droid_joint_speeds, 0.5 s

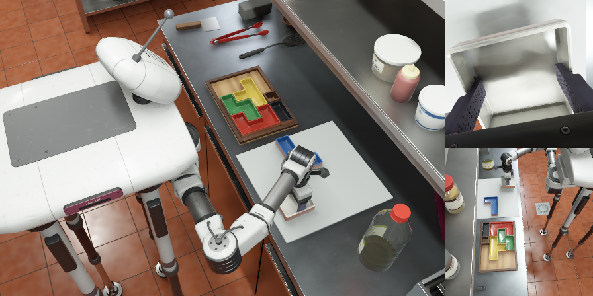R joints 97 98 -82 129 -79 91 32, 551 -194 77, 0 0 -100, 1 -100 0, 82. Torso joints 630. Base. Camera 41 -814 1352, 24 56 -79, 92 -40 -1

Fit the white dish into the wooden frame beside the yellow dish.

[-0.45, 0.17, 0.11, 0.21, 0.20, -0.09, 0.67, 0.19, 0.000, 0.000, 0.000, 0.000]
